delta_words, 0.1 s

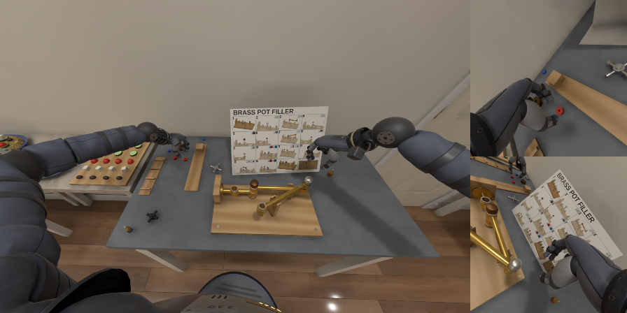R 296 428 369, 0 100 0, -58 0 81, 32, tips 15 23 124, 24 70 125, 6 70 125, -10 41 66, -21 39 60. L -259 551 536, 0 100 -1, -41 -1 -91, 30, tips 15 -24 125, 24 -69 125, 6 -70 125, -10 -41 66, -22 -39 59. Base. Camera 610, 0 73 68, 100 0 0

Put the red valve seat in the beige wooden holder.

R right 0 close 1t500500500i500500500m500500500r500499500l500500500 L down 4 close 1t500500499i500500500m500500500r500500500l500500500 B500500500
